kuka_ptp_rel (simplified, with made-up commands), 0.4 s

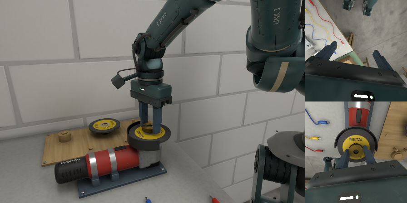R joints 123 9 98 132 72 60 -104, 139 -498 119, 0 0 -100, -51 -86 0, 42. L joints 128 20 -89 100 128 -97 82, 337 25 338, 0 0 -100, 1 100 0, 110. Torso joints 404. Base. Camera 598 -338 363, -89 -30 -34, -32 95 0

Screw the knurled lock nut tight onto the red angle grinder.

R: PTP_REL {A1 -5.56, A2 -0.44, A3 -1.75, A4 0.16, A5 3.42, A6 5.32, A7 45.37}
R: GRIP(36.7)
L: PTP_REL {A1 -0.03, A2 0.01, A3 -0.03, A4 0.14, A5 -0.04, A6 0.10, A7 0.09}
SET_torso({t1 0.8})
